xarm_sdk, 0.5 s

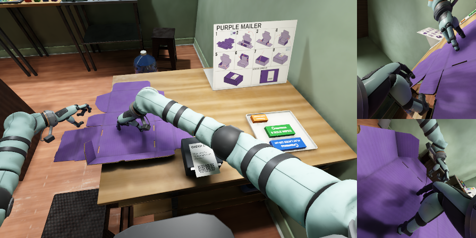R 532 113 833, 6 1 -100, 22 98 2, 56, tips 14 -10 102, 13 82 106, 5 36 63. L 617 289 839, 25 -45 -86, -59 63 -50, 28, tips 13 -11 90, 13 -67 92, 5 -37 62. Base. Head -10 46. Camera 122 -13 1387, 61 -12 -78, -17 -99 2
right.set_servo_cartesian([532.4, 112.7, 832.6, 178.7, 3.1, 167.3])
right.set_gripper_position(593)
right.move_thumb(14.0, -9.6, 102.3)
right.move_index(13.4, 82.0, 105.5)
right.move_middle(5.3, 36.3, 62.7)
left.set_servo_cartesian([617.4, 288.8, 839.3, -149.8, -6.3, -140.3])
left.set_gripper_position(299)
left.move_thumb(13.0, -11.0, 90.4)
left.move_index(12.9, -67.2, 91.7)
left.move_middle(5.1, -36.8, 62.3)
base.move(0.0, 0.0, 0.0)
head.move(-9.9, 45.9)

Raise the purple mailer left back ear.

right.set_servo_cartesian([531.6, 111.7, 824.2, 178.7, 3.0, 167.3])
right.set_gripper_position(435)
right.move_thumb(16.2, -5.8, 102.3)
right.move_index(13.2, 74.1, 107.4)
right.move_middle(5.4, 36.3, 62.6)
left.set_servo_cartesian([621.1, 276.7, 813.9, -149.7, -6.4, -141.2])
left.move_thumb(12.8, -11.1, 90.4)
left.move_index(12.5, -67.3, 91.7)
left.move_middle(5.2, -36.8, 62.4)
base.move(0.1, -0.1, 0.0)
